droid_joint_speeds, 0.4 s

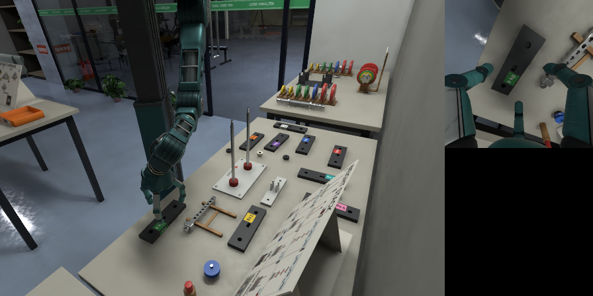R joints 99 31 61 -38 -107 -74, -50 -429 76, 0 0 -100, 85 -52 0, 99, tips 0 -58 152, 50 29 153, -50 29 153. Torso joints 708. Base. Camera 130 -1026 636, 3 86 -51, 100 -6 -4

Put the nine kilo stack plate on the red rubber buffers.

[0.00, 0.02, -0.23, 0.03, 0.16, 0.13, 0.38, 0.000, 0.013, 0.000, -0.009, -0.006, 0.000, 0.010, -0.004, 0.000, 0.000, 0.000, 0.000, 0.002]
